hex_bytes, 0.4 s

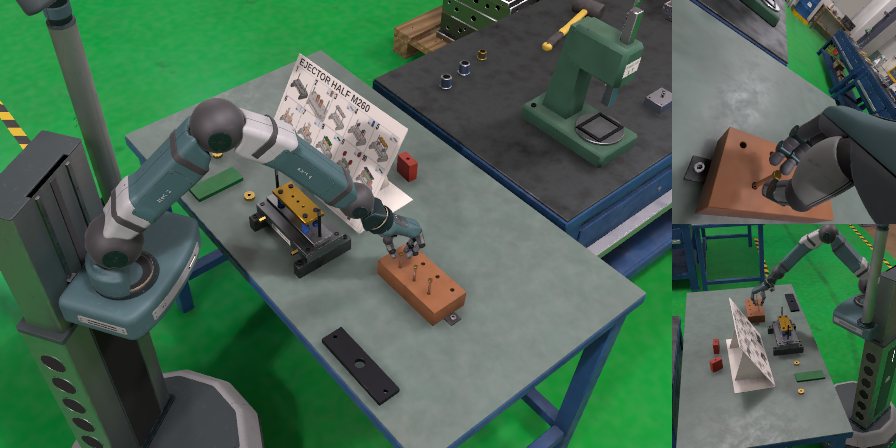R 142 1308 1157, 0 100 0, 98 0 21, 16, tips 15 31 125, 24 62 125, 6 62 125. Base. Camera 1411, 0 72 69, 100 1 0

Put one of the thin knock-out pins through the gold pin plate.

800800800800800800FBE7FE8638018017A3802800795802800800800
